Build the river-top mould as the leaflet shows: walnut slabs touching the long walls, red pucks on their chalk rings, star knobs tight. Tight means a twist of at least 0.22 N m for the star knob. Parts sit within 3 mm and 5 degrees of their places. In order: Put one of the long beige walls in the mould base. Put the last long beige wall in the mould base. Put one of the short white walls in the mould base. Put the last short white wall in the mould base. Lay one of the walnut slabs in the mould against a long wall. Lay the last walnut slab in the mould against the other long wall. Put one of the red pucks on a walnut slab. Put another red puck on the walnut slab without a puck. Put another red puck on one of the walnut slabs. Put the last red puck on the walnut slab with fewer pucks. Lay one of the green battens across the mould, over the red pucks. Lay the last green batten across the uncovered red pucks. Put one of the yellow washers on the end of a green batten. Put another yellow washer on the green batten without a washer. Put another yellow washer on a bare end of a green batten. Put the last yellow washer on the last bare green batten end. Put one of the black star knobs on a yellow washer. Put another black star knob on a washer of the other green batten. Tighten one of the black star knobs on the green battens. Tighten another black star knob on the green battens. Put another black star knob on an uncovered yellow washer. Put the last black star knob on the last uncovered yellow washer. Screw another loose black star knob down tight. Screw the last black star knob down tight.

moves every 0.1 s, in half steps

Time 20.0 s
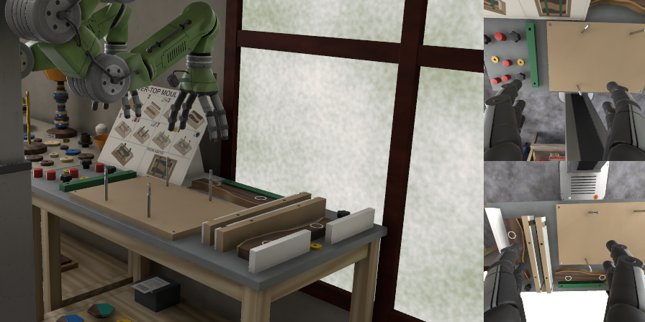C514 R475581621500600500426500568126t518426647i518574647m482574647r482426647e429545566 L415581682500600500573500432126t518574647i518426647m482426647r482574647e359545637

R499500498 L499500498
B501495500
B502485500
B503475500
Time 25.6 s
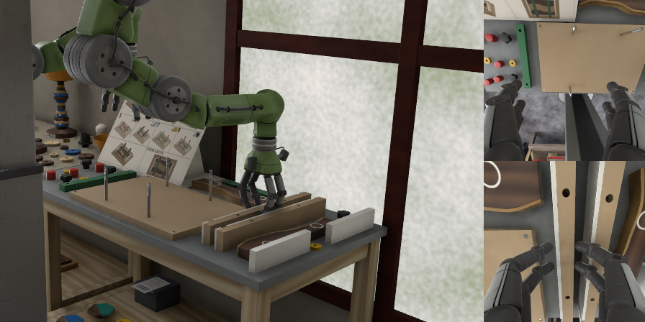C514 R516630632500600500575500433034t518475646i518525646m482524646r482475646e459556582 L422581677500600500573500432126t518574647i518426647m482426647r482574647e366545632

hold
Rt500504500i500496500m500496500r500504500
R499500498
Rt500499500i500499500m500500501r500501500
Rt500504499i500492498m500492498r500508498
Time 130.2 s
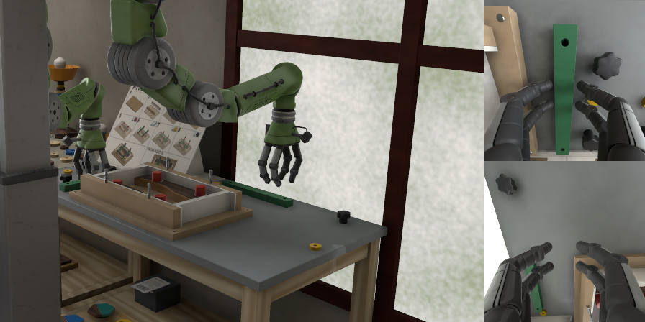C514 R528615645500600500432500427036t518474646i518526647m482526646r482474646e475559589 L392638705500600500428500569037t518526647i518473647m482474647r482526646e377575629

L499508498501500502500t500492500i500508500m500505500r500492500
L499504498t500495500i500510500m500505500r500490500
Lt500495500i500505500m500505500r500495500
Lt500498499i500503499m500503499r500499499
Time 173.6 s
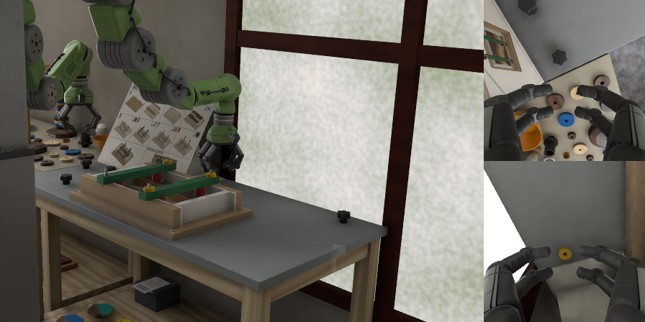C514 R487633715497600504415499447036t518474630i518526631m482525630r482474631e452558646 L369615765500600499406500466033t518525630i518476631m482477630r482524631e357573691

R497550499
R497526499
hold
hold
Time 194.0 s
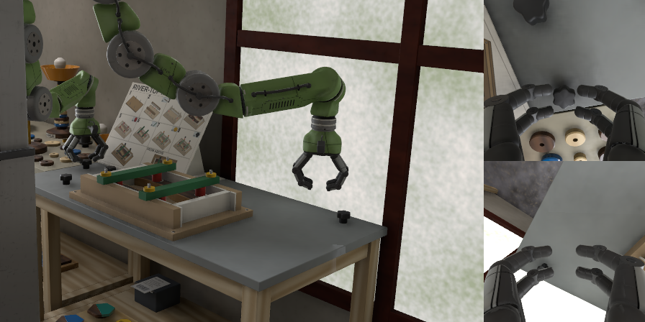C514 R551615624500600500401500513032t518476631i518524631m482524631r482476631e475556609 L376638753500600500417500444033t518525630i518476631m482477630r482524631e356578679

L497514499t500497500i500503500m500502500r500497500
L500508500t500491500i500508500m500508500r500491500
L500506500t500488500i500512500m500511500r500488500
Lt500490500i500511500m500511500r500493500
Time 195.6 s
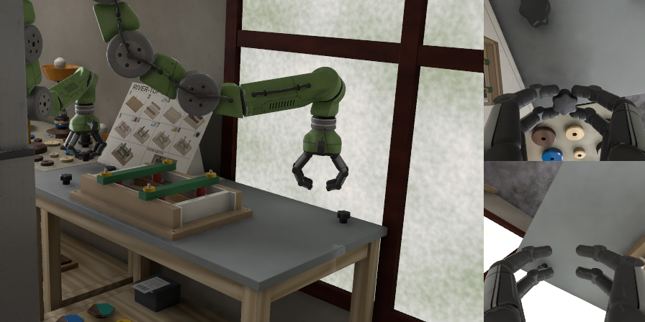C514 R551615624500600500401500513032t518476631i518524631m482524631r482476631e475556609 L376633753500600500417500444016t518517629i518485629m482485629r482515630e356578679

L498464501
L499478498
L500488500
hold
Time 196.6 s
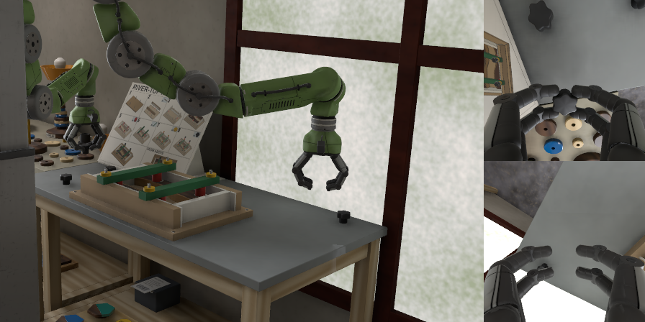C514 R551615623500600500401500513032t518476631i518524631m482524631r482476631e475556609 L376628753500600500417500444016t518517629i518485629m482485629r482515630e356578679

hold
L497500499
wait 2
B500494500
B500483500
B500469500
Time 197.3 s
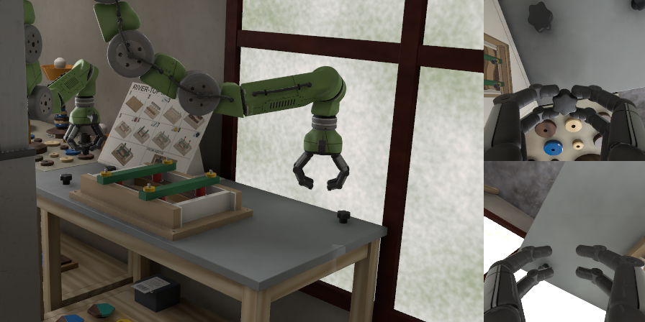C514 R552614623501600499401501513032t518476631i518524631m482524631r482476631e477556607 L377629752501600500417500444016t518517629i518485629m482485629r482515630e358578678

Lr500489494 B500458500
B501450500
B501444500
B501440500
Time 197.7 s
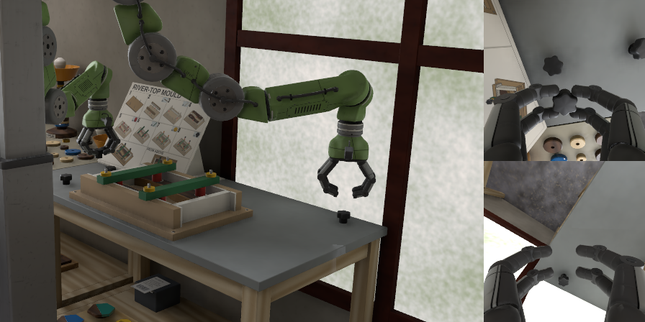C514 R567615608500600500401501513032t518476631i518524631m482524631r482476631e491556594 L392628738500600500417500444016t518517629i518485629m482485629r482515630e373578664

B500440500
B500444500
B500450500
Li500507497 B501458500
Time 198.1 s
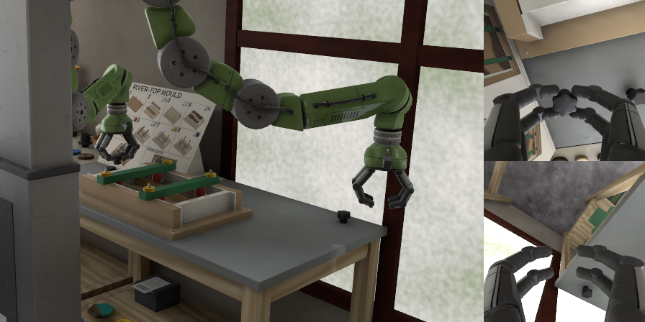C514 R585615592500600500401500513032t518476631i518524631m482524631r482476631e508556579 L409628722500600500417500444016t518517629i518485629m482485629r482515630e390578649

R494496502500500500500 B500468500
B500480500
hold
hold
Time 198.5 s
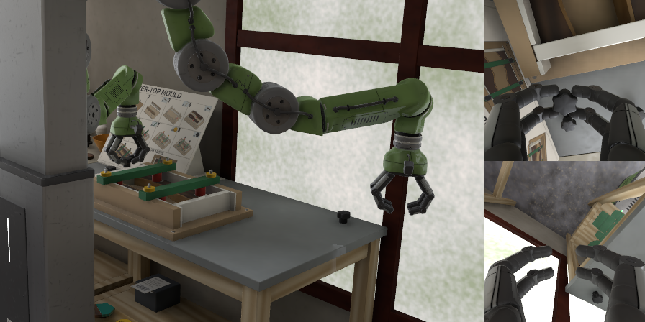C514 R592615586500600500401500513032t518476631i518524631m482524631r482476631e515556572 L416628716500600500417500444016t518517629i518485629m482485629r482515630e397578642

Li500507498m500508496
hold
hold
R504502494 L504496494i500507497
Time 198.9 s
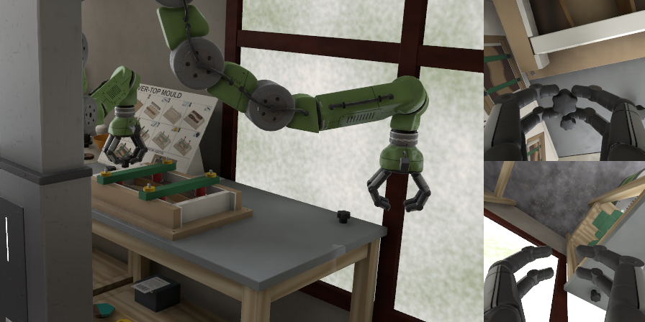C514 R590614587500600500401500513032t518476631i518524631m482524631r482476631e515556572 L415629717500600500417500444016t518517629i518485630m482485629r482515630e396578643

hold
hold
hold
hold
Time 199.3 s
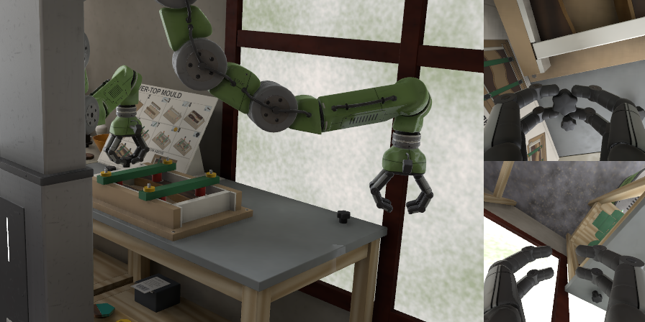C514 R591615586500600500401500513032t518476631i518524631m482524631r482476631e515556572 L416628716500600500417500444016t518517629i518485630m482485629r482515630e396578642

R490502517500492500500
R487510536500482500500
R478520557500470500500
R473526574500462500500
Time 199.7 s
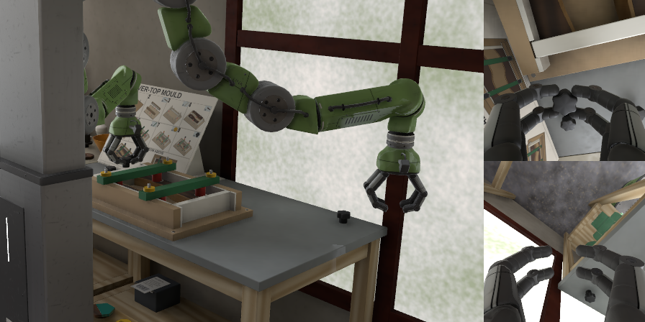C514 R589617593500600500400500501032t518476631i518524631m482524631r482476631e514557575 L416628716500600500417500444016t518517629i518485630m482485629r482515630e396578642

R466532595500452500500
R463534607500446500500
R459536615502442499500
R458538616502442499500
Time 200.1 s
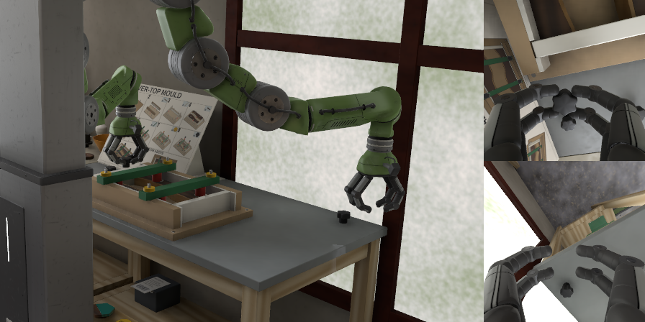C514 R582624614500600499406499465032t518476631i518524631m482524631r482476631e511558583 L416628716500600500417500444016t518517629i518485630m482485629r482515630e396578642

R459536615502442499500
R461536608502444499500 Lr500490495
R466530595502450499500
R472526579502460499500 Li500507496
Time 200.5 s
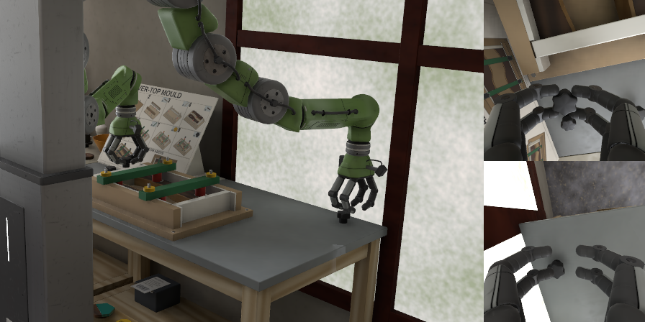C514 R574632637500600499427499432032t518476631i518524631m482524631r482476631e511556594 L416629716500600500417500444016t518517629i518485630m482485629r482515630e396578642

R479518559502470499500
R484512539502480499500
R493504518502490499500
hold
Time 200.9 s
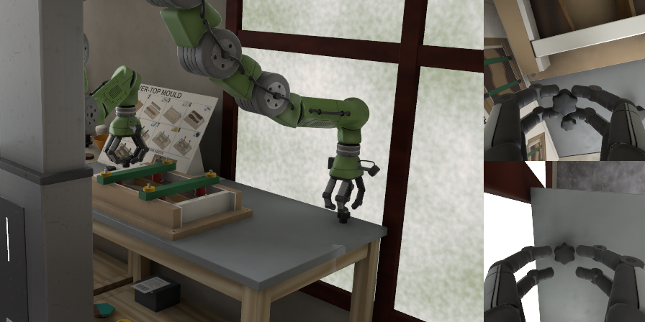C514 R571635646500600500439500421032t518476631i518524631m482524631r482476631e512553600 L416629716500600500417500444016t518517629i518485630m482485629r482515630e396578642

hold
R498498496
hold
R500504496
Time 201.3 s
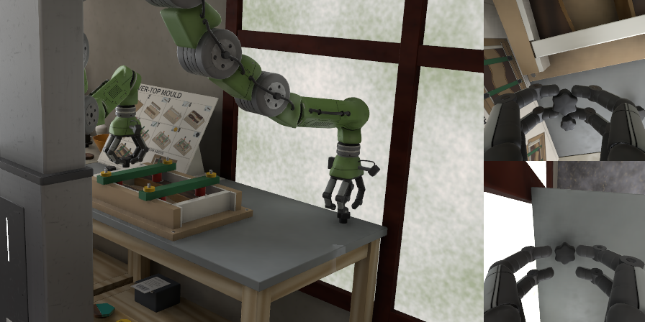C514 R571635646500600500439500421032t518476631i518524631m482524631r482476631e512553599 L416628716500600500417500444016t518517629i518485630m482485629r482515630e396578642

R501512493501500502500
R500518494
R498520496
R498518496
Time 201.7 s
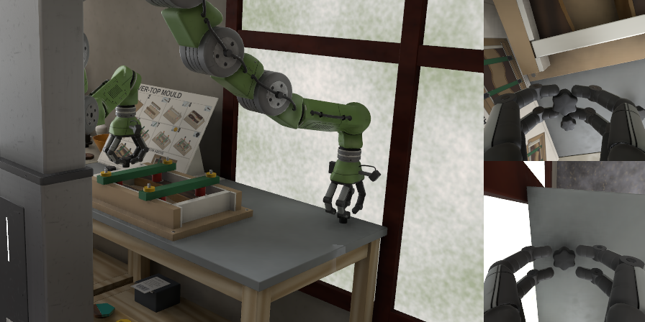C514 R571638645499600500439500421032t518476631i518524631m482524631r482476631e513553600 L416629716500600500417500444016t518517629i518485630m482485629r482515630e396578642

R499514498t500502500i500497500m500497500r500503500
R499508498t500507500i500491500m500492500r500508500
R497504499t500511500i500488500m500488500r500512500
Rt500510500i500493500m500489500r500511500
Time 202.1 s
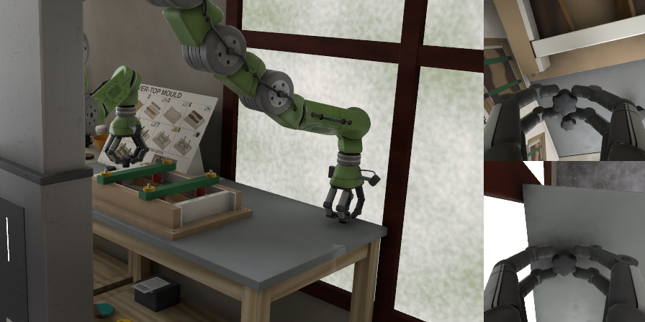C514 R571641645499600500439500421018t518483631i518517631m482518631r482482631e514552600 L416629716500600500417500444016t518517629i518485630m482485629r482515630e396578642

Rt500501499i500499499m500499499r500501499
Rt500498497i500493495m500494496r500506496
Rt500502495i500487492m500488492r500511492
Rt500507495i500484491m500485491r500515491
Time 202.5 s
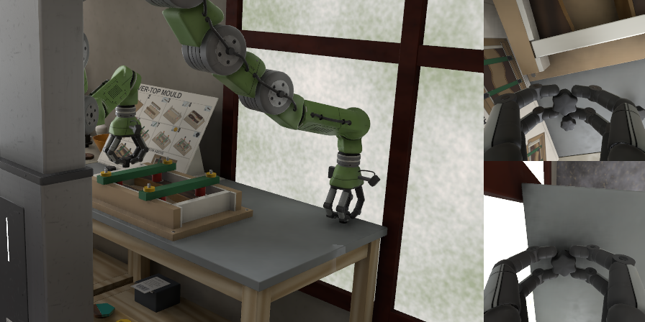C514 R571641645499600500439500421016t518483629i518514629m482515630r482484630e514552600 L416629716500600500417500444016t518517629i518485630m482485629r482515630e396578642

Rt500505497i500489495m500490495r500513493
hold
R498496496
hold
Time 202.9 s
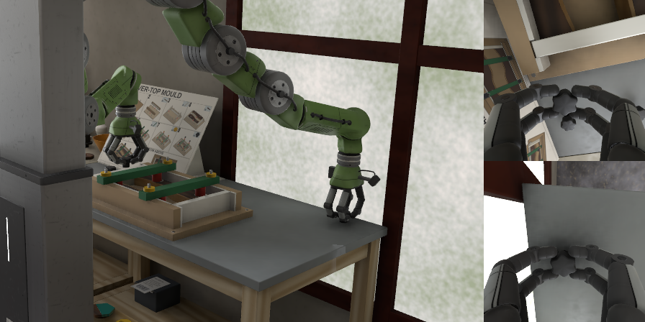C514 R571641645499600500439500421015t519483629i518514629m482514629r482484630e514552600 L416628716500600500417500444016t518517629i518485630m482485629r482515630e396578642

Rm500490495r500513493
Rt500505498r500514493
Rt500505497i500489494
R498494496t500506497m500489494r500514492
R498488496
R499480498i500488494r500515492
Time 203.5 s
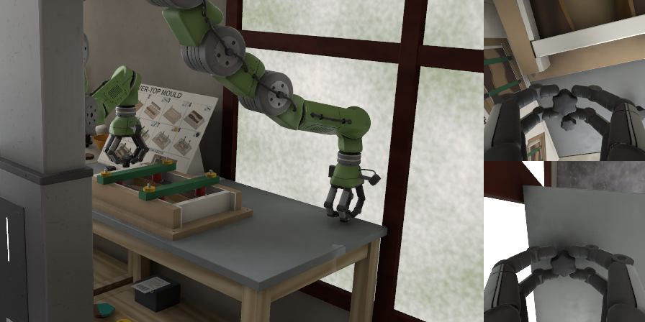C514 R571640645499600500438500421014t519484629i518514629m482514629r482484630e513553600 L416629716500600500417500444016t518517629i518485630m482485629r482515630e396578642

R499472498
R497464499
R497458497 Lt500498499
R497456499
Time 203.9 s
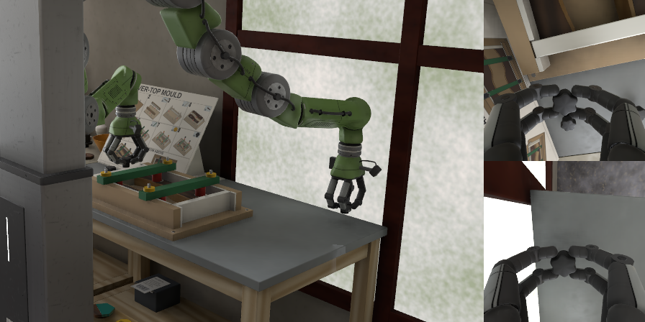C514 R571633645500600500439500421014t519484629i518514629m482514629r482484630e511554598 L416629716500600500417500444016t518517629i518485630m482485629r482515630e396578642

R499464498
R499476498r500515492 Lt500497499
R499488498
hold
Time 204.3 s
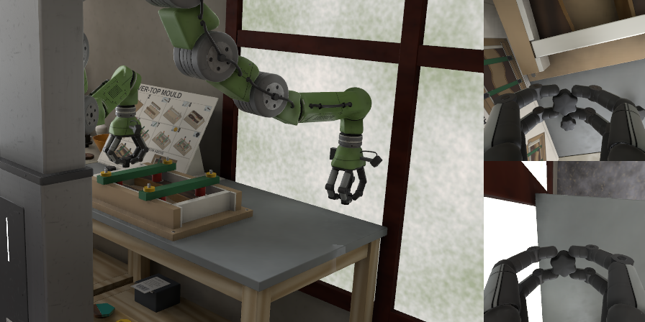C514 R571628645500600500438500421014t519484629i518514629m482514629r482484630e511554598 L416629716500600500417500444016t519517629i518485629m482485629r482515630e396578642

hold
hold
hold
B499500500
B491501500
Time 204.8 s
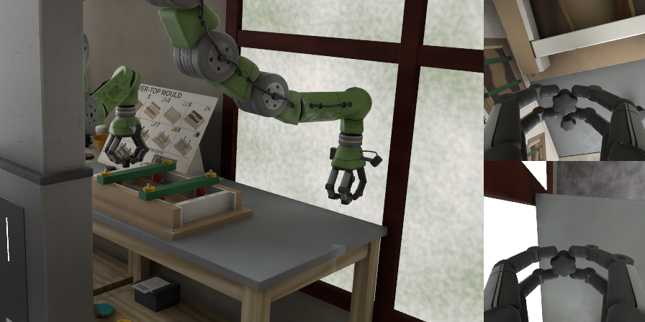C514 R571628645499600500439500421014t519484629i518514629m482514629r482484630e511553598 L416629716500600500417500444016t519517629i518485629m482485629r482515630e396578642

B477504500
B460507500
B449508499
B445509499
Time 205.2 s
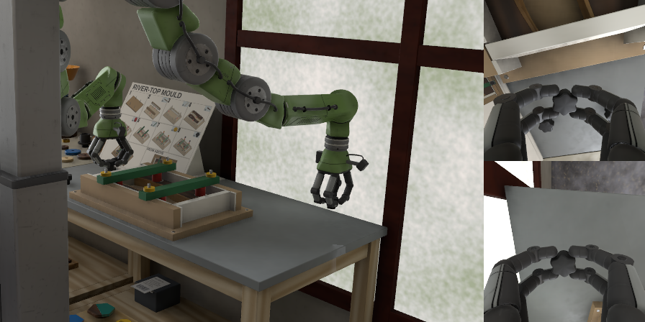C514 R558628634499600500438500421014t519484629i518514629m482514629r482484630e499554589 L403629706500600500417500444016t519517629i518485629m482485629r482515630e385578633

Rt500505498r500515491 B450508500
B460507500
B476504500
hold
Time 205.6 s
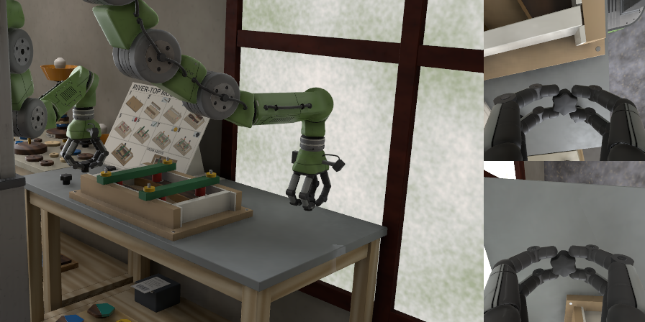C514 R545627624500600501438501421014t519484629i518514629m482514629r482484629e486553579 L389628696501600501417501444016t519517629i518485629m482485629r482515630e372578623

hold
hold
hold
hold
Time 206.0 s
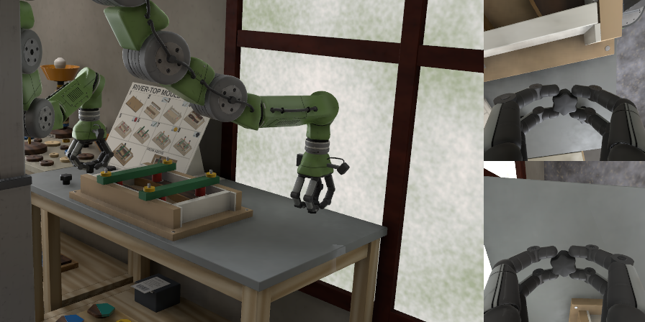C514 R548629627499600500438499421014t519484629i518514629m482514629r482484629e487553579 L392629698500600500417500444016t519517629i518485629m482485629r482515630e372578624

hold
hold
hold
hold
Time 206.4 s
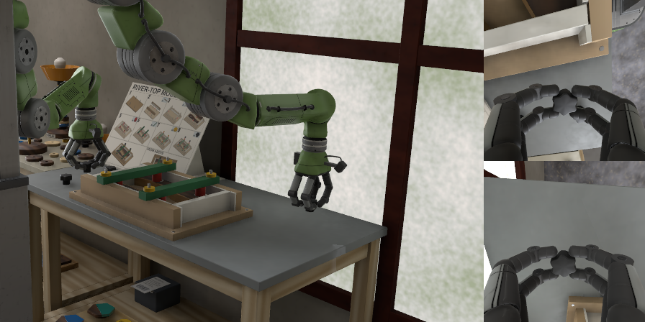C514 R546628626500600500438500421014t519484629i518514629m482514629r482484629e486553579 L391628697500600500417500444016t519517629i518485629m482485629r482515630e372578623

hold
R495484498500498500500 L501484497
R488468497501494497500 L503468497500498500500
R471464497501482497500 L514454496500494500500
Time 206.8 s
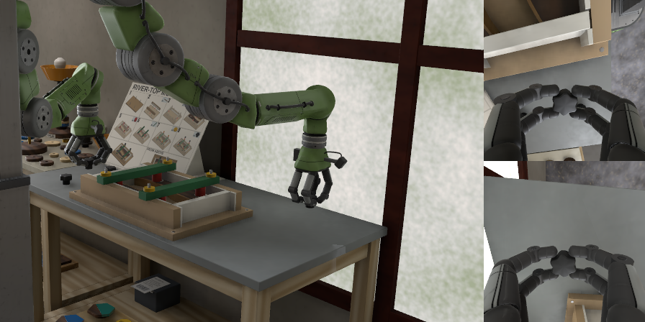C514 R546625626500600501441501419014t519484629i518514629m482514629r482484629e485554578 L392625697500600500417500444016t519517629i518485629m482485629r482515630e372577624

R453472496500468500500 L527450497500488500500
R435482499498452501500 L551456498500480500500
R418488500498440501500 L575470499500472500500
R399490501498426501500 L599480497500464500500i500508496m500509495r500489494
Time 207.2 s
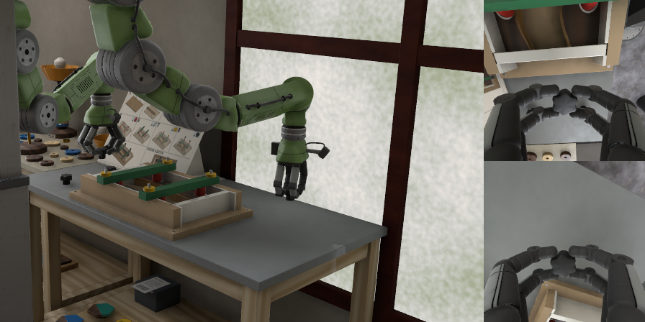C514 R531621626501600500473500404014t519484629i518514629m482514629r482484629e475558574 L404617697500600500427500431016t519517629i518485629m482485629r482515630e375576628

R384488499501416502500 L612484498499458498500t500496498i500509496m500510495r500488494
R374486499501408502500 L620486497499454498500t500495497i500511494m500512493r500486492
R369486499498404501500 L622486496499454498500t500494497r500485492
R367486499498402501500 L616486497501456497500
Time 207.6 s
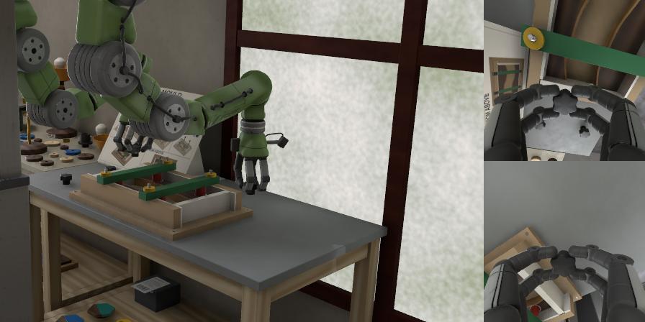C514 R506618626501600500537500407014t519484629i518514629m482514629r482484629e459563566 L429615697499600500453499412015t519516629i518486629m482486628r482515629e385573635

R367488499499404503500 L605488497501460497500
R367488499499404503500 L590490497501466497500
R367486499499404503500 L572490496499472498500
R369486499499404503500 L551492498499480498500
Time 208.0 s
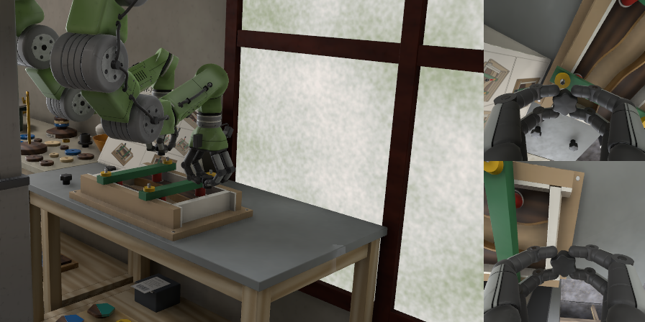C514 R479615626501600500587500451014t519484629i518514629m482514629r482484629e447563557 L446613696499600499474499403015t519516629i518486629m482486628r482515629e395569641

R372488500499406503500 L534494499501486497500
R383490501499416503500 L517496499502492499500
R396490500501426502500 L506498498t500498499i500506498m500507497r500490495
R415492499501438502500
